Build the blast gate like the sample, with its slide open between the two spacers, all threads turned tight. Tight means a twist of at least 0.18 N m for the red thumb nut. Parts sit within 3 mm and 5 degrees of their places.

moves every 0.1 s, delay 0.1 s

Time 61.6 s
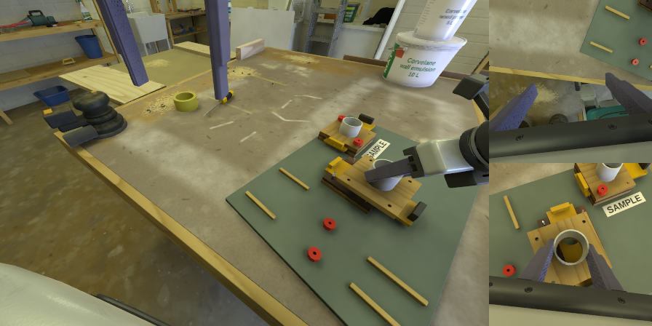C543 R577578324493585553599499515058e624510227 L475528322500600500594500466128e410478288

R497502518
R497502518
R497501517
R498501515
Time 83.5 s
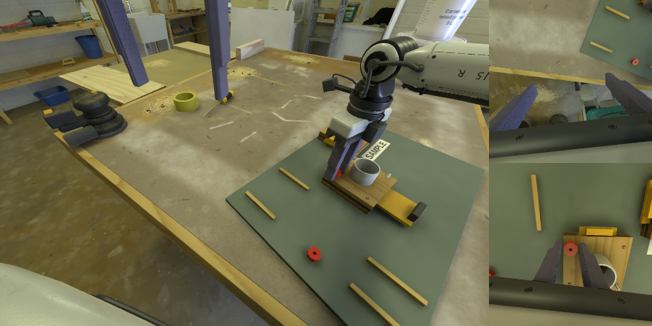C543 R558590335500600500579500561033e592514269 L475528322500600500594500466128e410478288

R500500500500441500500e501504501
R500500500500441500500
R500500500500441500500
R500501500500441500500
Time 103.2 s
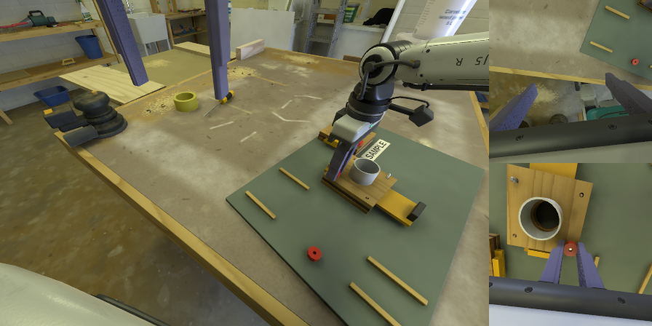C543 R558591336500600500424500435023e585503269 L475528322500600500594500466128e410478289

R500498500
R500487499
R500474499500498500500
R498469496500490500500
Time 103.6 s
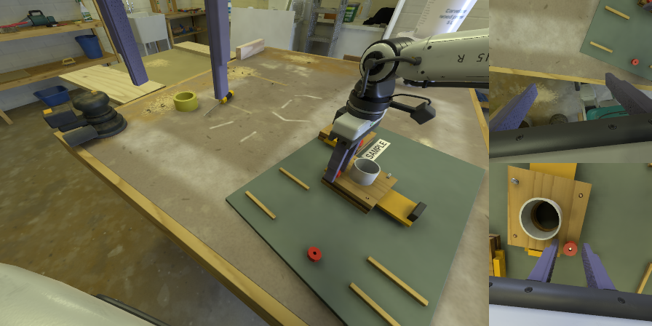C543 R558588335500600500424500435043e585502268 L475528321500600500594500466128e410478288

R495472492500480500500
R493484487500468500500
R492495483500459500500
R491500482500455500500
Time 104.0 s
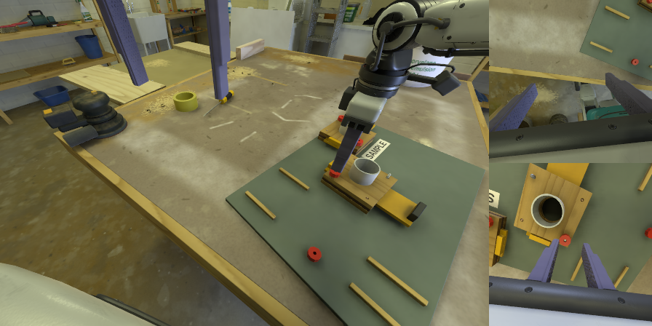C543 R556577332500600500446500416043e587497264 L475528321500600500594500466128e410478288

R491500482500454500500
R491501481499454500500e510500494
R491501481499454500500e509500495
R490500482500454500500
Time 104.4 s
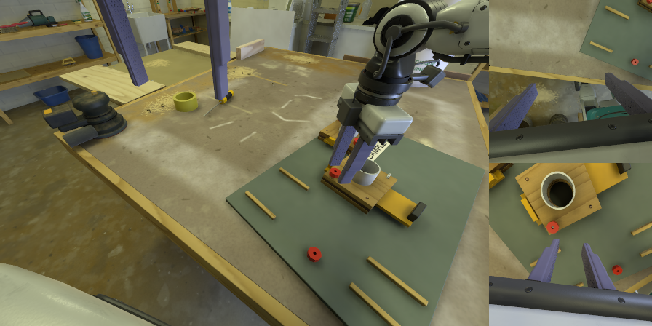C543 R553577325500600500504500400043e592497261 L475528321500600500594500466128e410478288

R490500482500454500500
R491501481499454500500
R491501481499454500500
R491500482499454500500
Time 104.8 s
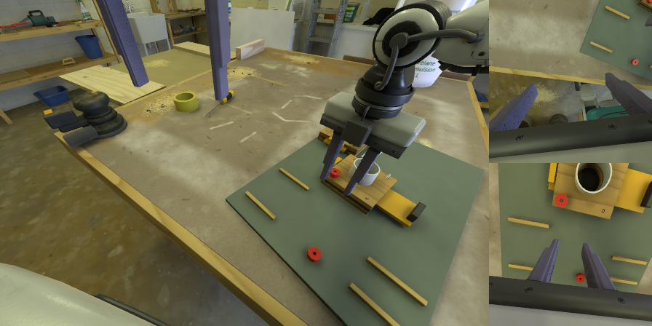C543 R548578316500600500574500432043e596499259 L475528322500600500594500466128e410479288

R491500482500454500500
R491500481500454501500e506504497
R491500481499454500500e505503497
R490500482499454500500e505505499
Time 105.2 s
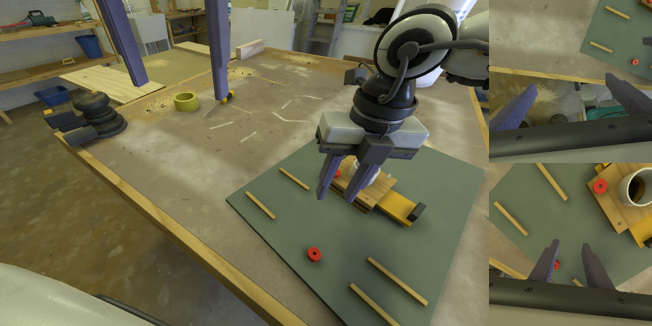C543 R544578307500600500600500496043e599501258 L475528322500600500594500466128e410478288

R490500482500454500500e505506500
R491500482500454500500e505506500
R491501481499454500500e504506500
R491501482499454500500
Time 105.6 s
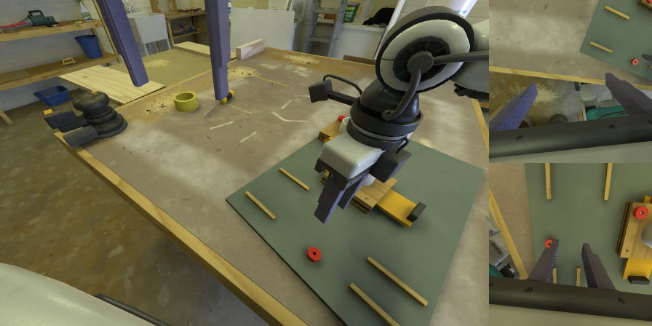C543 R540578299501600501579499562043e601504257 L475528321500600500594500466128e410478288

R491500482499454500500
R491501483500457500500
R492503484500461500500
R494508489499473500500
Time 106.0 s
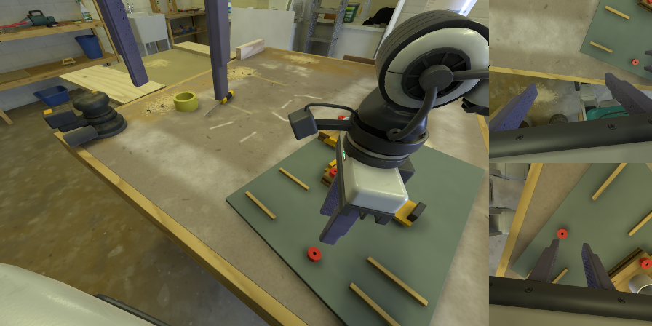C543 R536578291501600501522499598043e603507258 L475528321500600500594500466128e410478288

R497512494499485500500
R499516497499493501500
R500518499500497501500e500506502
R500520499500499500500
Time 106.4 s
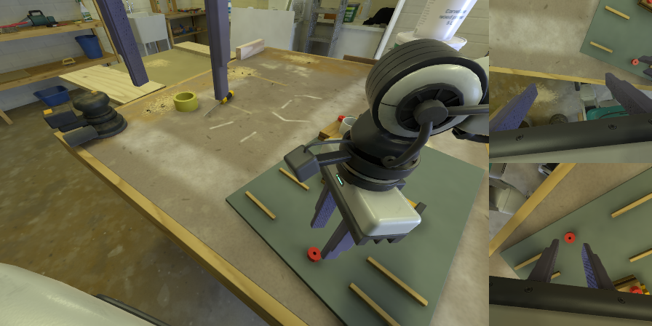C543 R534583288500600500493500600043e603511260 L475528321500600500594500466128e410478288

R499519500
R499512500
hold
hold
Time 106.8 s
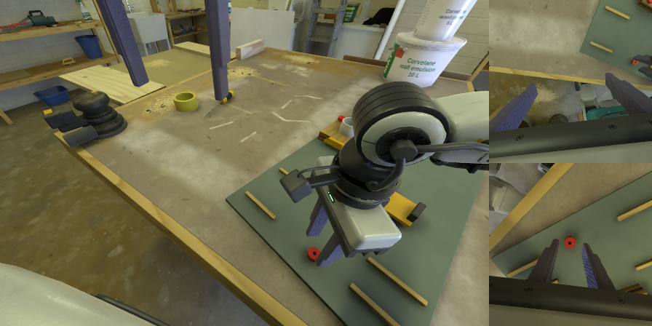C543 R534590288500600500492500600043e603513261 L475528321500600500594500466128e410478288

hold
R501509500500498500500
R501518499500496500500
R501520499
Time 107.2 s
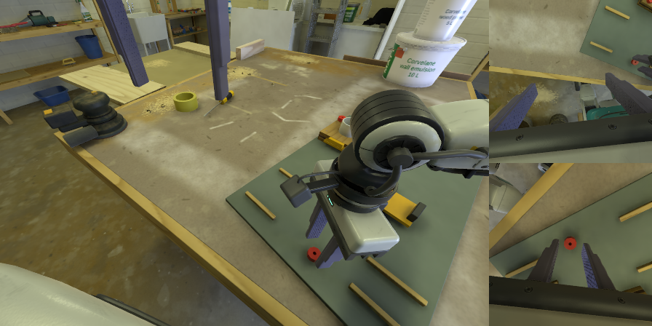C543 R534593288500600500490500600043e603514261 L475528322500600500594500466128e410478288

R500517500
R500510500
hold
hold
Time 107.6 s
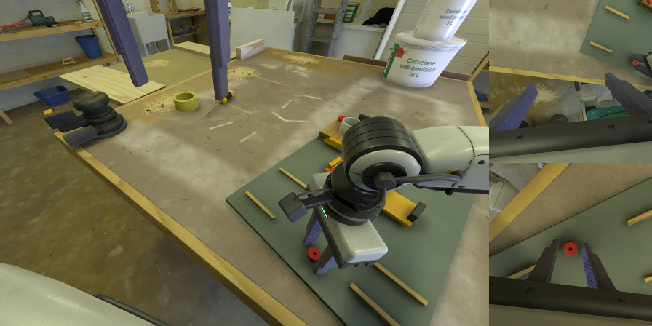C543 R534599288500600500489500599043e603518262 L475528321500600500594500466128e410478288

R500500500
R500500500500500500460
R500500500500500500460
R500500500500500500460
hold
R500500500500500500474
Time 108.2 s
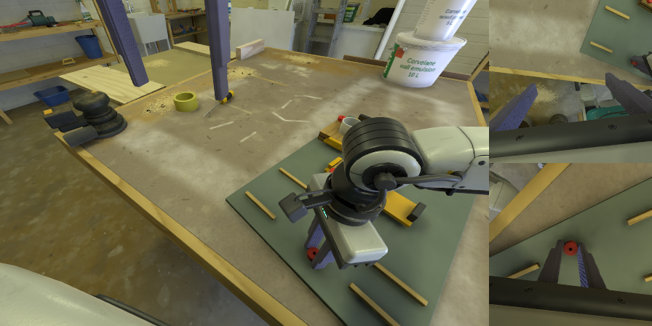C543 R534599288500600500489500599025e603518262 L475528321500600500594500466128e410478288

hold
R500498500
R500489500
R500477500
R500464501
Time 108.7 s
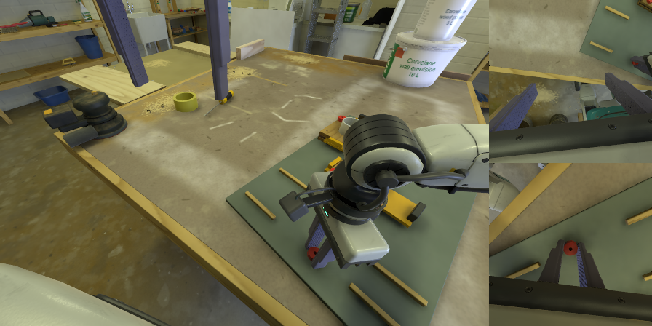C543 R534597288500600500489500599024e603517262 L475528321500600500594500466128e410478288

R504456503500499500500
R515462512500495500500
R528475522500491500500e511494487
R540488532499488500500e513503488
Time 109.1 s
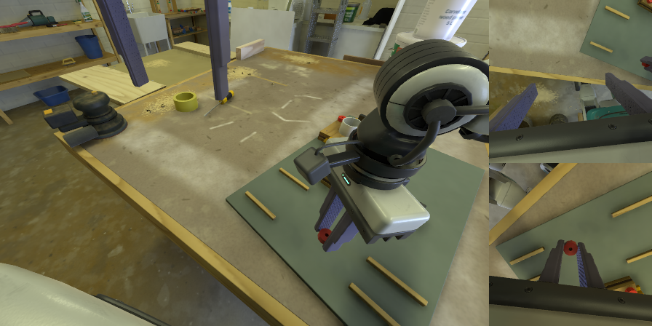C543 R536582289500600501487499599024e605511258 L475528322500600500594500466128e410478288

R547497538500485500500e514511490
R549501540501484499500e510511494
R549501540501484499500
R550500540501485499500
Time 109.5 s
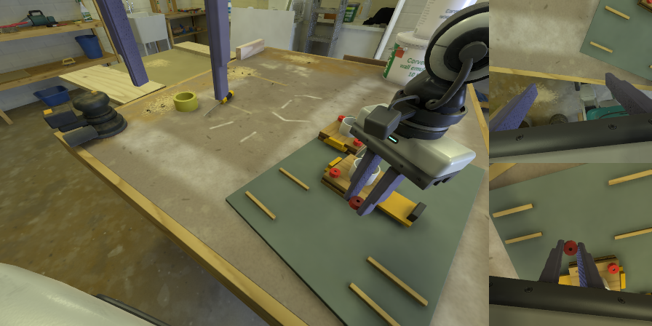C543 R556577305499600500465500594024e610514253 L475528321500600500594500466128e410478288

R550501540501485499500
R550501540501484499500
R548501540501484499500
R544501537501486499500
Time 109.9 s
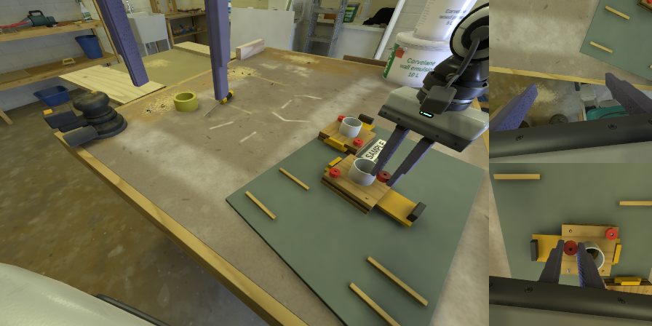C543 R575577320499600499447500585024e610518255 L475528322500600500594500466128e410478288

R537503531501488499500
R524506521501492498500
R511511511501496498500
R504514505501498499500
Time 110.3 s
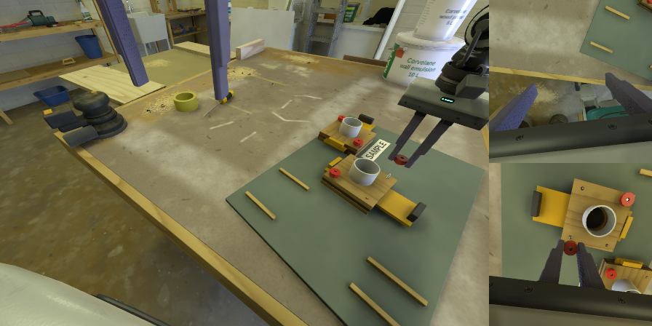C543 R594578335499600499431500572024e605520261 L475528321500600500594500466128e410478288

R501515502
R500510500
hold
hold
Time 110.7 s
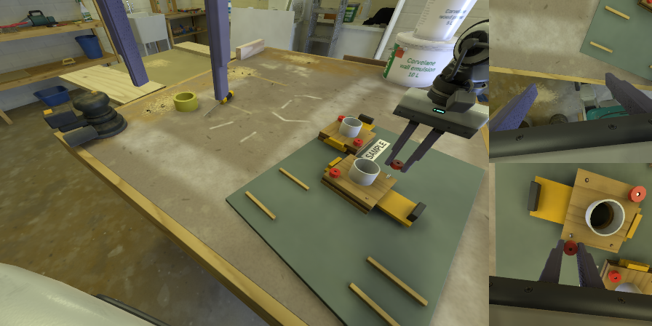C543 R595584336500600500430500571024e605523262 L475528321500600500594500466128e410478288

R495503496
R492506492
R494506494
R498505497
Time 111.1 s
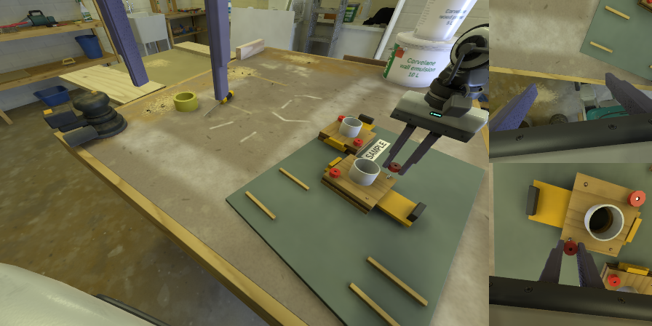C543 R593585335500600500430500571024e607523260 L475528321500600500594500466128e410478288

R499506499
R500506500
R500504500
hold
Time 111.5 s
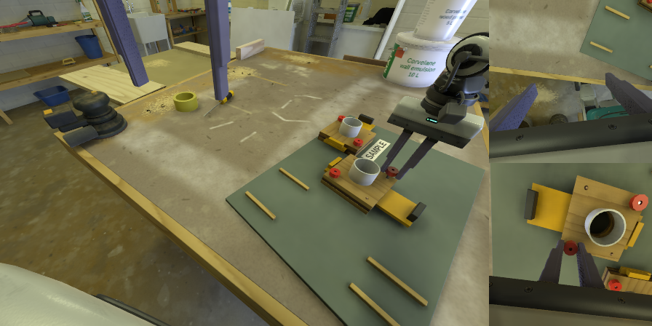C543 R592588334500600500430500571024e607524260 L475528321500600500594500466128e410478288

hold
hold
R500502500
R500503500
R500504500
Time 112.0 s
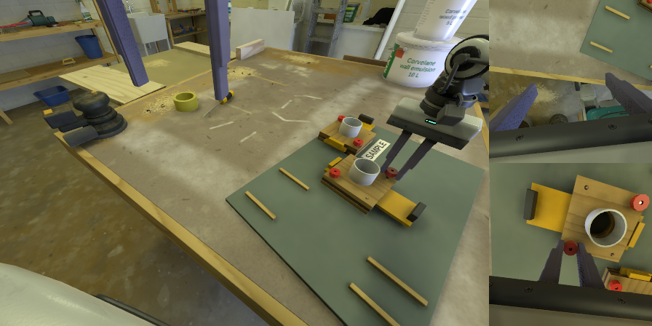C543 R592588334500600500430500571024e607525260 L475528321500600500594500466128e410478288

R500504500500502500500
R500503500500512500500
R500501500500525500500e500497499
R500501500500541500500
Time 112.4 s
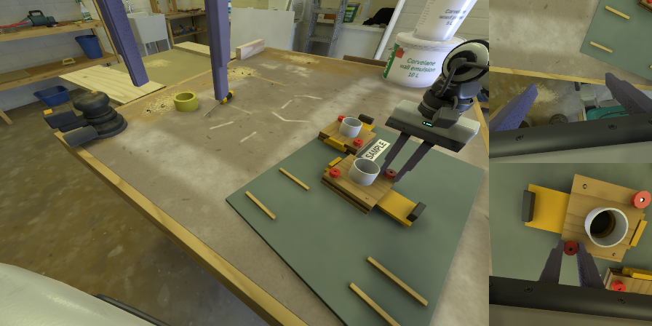C543 R592589334500600500435500576024e608525260 L475528322500600500594500466128e410478288

R500502500500553500500
R500502500500557500500
R500502500500558500500
R500502500500559500500
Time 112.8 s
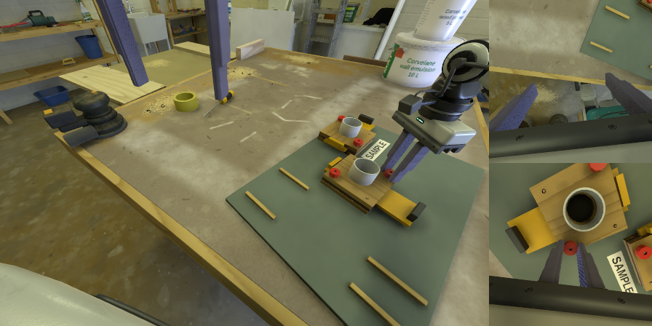C543 R592589334500600500502500600024e607524260 L475528322500600500594500466128e410478289

R500502500500559500500e500495498
R500502500500558500500
R499502500500558500500
R499502500500559500500
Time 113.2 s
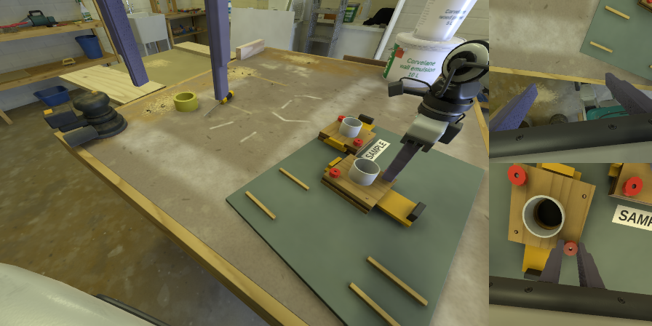C543 R592590334500600500579500562024e607522260 L475528322500600500594500466128e410478289

R499502500500559500500
R499502500500558500500
R499502500500558500500
R499502500500559500500e498494500
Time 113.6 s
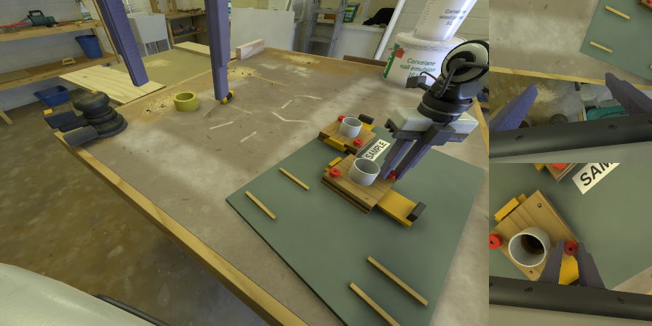C543 R592590333500600500598500478024e607521260 L475528322500600500594500466128e410478288

R499502500500559500500
R499502500500558500500
R500502500500558500500
R500502500500559500500
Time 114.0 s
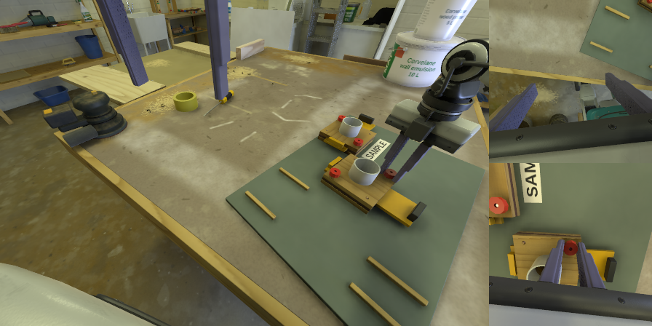C543 R592589333500600500545500411024e606519260 L475528322500600500594500466128e410478288

R500502500500559500500
R500502500500559500500
R500502500500554500500
R500502500500534500500
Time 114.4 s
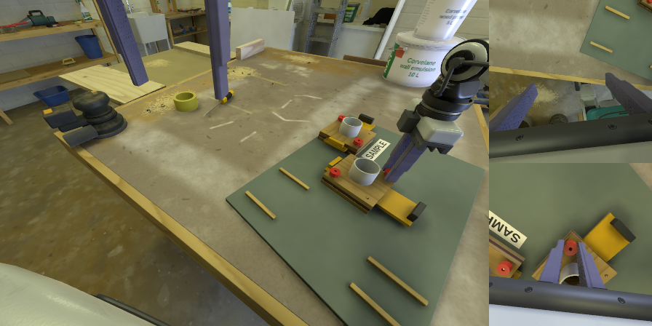C543 R592589334500600500459500409024e606518260 L475528322500600500594500466128e410478288

hold
R500502500500502500500
hold
R500502500500500500510
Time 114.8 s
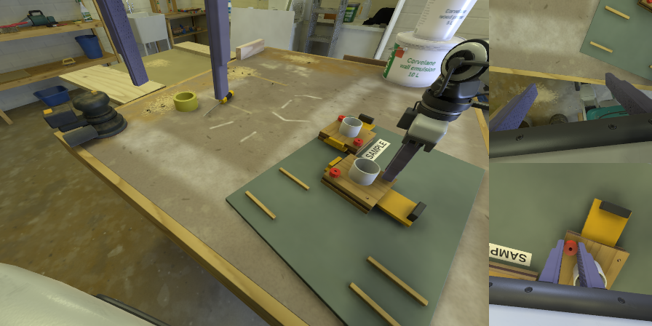C543 R592589334500600500433500426024e606517260 L475528322500600500594500466128e410478288

R500502500500499500509
hold
hold
R500499500500497500500
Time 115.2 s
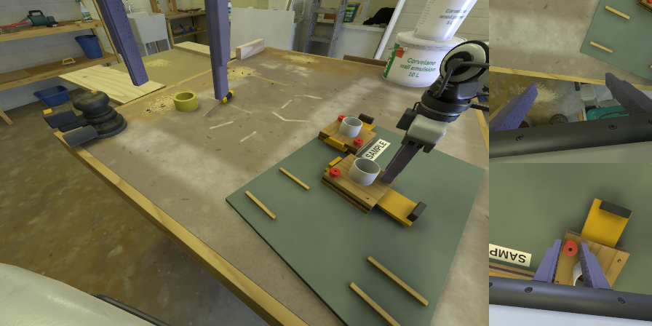C543 R592590334500600500433500425034e605518260 L475528321500600500594500466128e410478288

R500499500500483500500
R500499500500467500500
R500499500500454500500e500499500
R500500500500445500500
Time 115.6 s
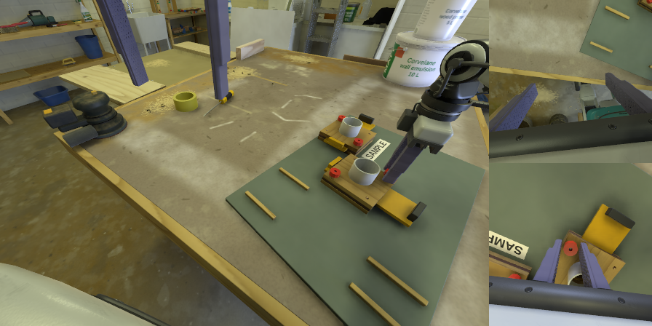C543 R592590334500600500455500411033e606518260 L475528321500600500594500466128e410478288

R500500500500441500500
R501500500500441500500
R500499500500441500500
R500499500500441500500
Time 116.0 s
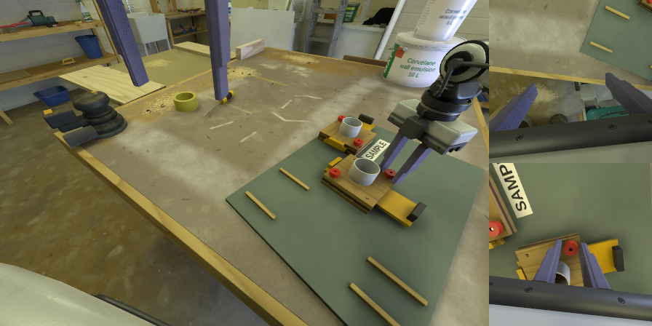C543 R592590334500600500538500407033e606519260 L475528321500600500594500466128e410478288

R500499500500441500500
R500500500500441500500
R500499500500441500500
R500499500500441500500
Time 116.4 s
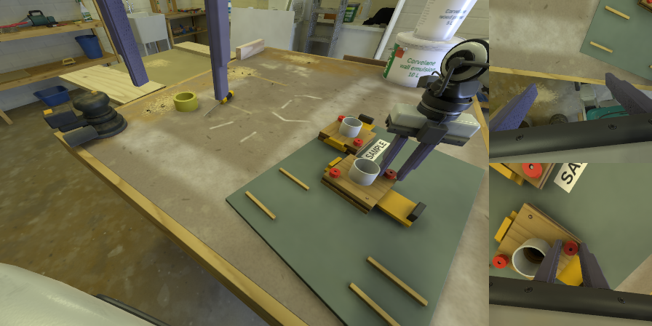C543 R592589334500600500596499471033e607521260 L475528321500600500594500466128e410478288

R500500500500441500500
R500501500500441500500e500500501
R500500500500441500500
R500499500500441500500
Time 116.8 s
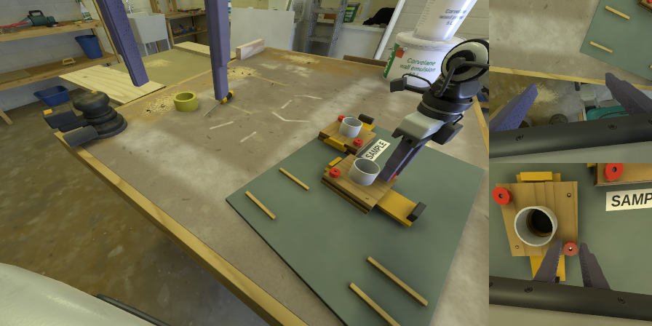C543 R592589334501600500583500556033e607522260 L475528321500600500594500466128e410478288

R500500500500441500500
R500500500500441500500
R500500500500441500500
R500500500500441500500
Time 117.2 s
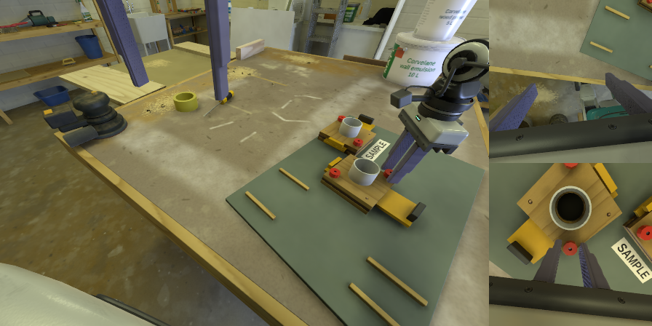C543 R592589334500600501508499600033e608524260 L475528321500600500594500466128e410478288

R500501500499441500500
R500500500500441500500
R500500500500441500500
R500500500500445499500
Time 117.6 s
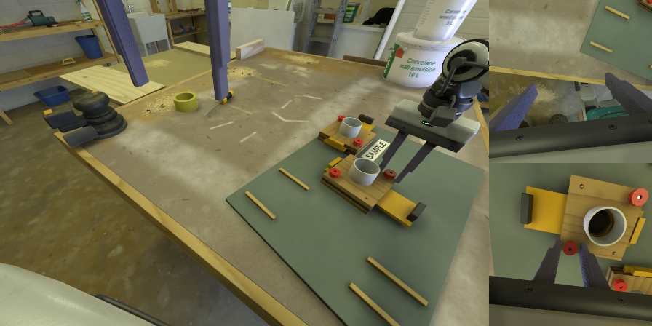C543 R592589334500600500435500576033e608525260 L475528321500600500594500466128e410478288

R499500500500465500500
hold
hold
hold
